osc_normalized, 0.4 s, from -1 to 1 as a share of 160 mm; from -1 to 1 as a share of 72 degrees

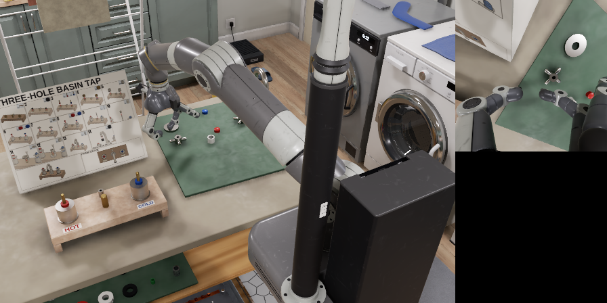R 761 148 93, 2 -2 -100, 41 -91 3, 28, tips 0 -27 158, 30 125 157, 0 25 160, -30 125 157. Base. Camera -552 558 1054, 71 -35 -61, -45 -89 -2

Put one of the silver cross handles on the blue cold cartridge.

[0.175, -0.294, -0.134, 0.009, 0.020, 0.085, 0.63, 0.000, 0.000, 0.000, 0.000, 0.000, 0.000, 0.000, 0.000, 0.000, 0.000, 0.000, 0.000, 0.000, 0.000, 0.000]
